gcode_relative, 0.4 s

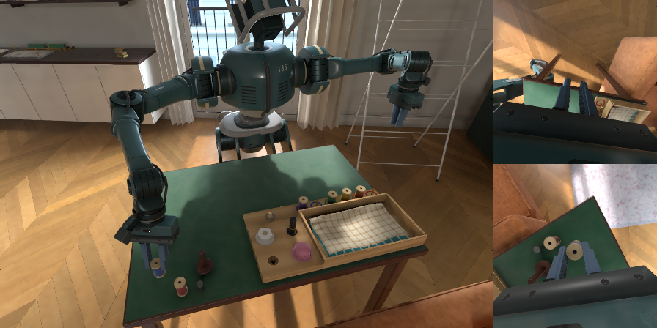R 618 -413 88, 28 -10 -96, -30 -96 1, 26. L 320 424 184, 1 1 -100, 100 1 1, 16. Base. Camera 1037 -274 666, -78 16 -61, 23 97 -3

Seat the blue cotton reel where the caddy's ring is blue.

T1 G91 G1 X-27.0 Y29.6 Z25.8 A0.3 B0.4 C3.4 S23.7
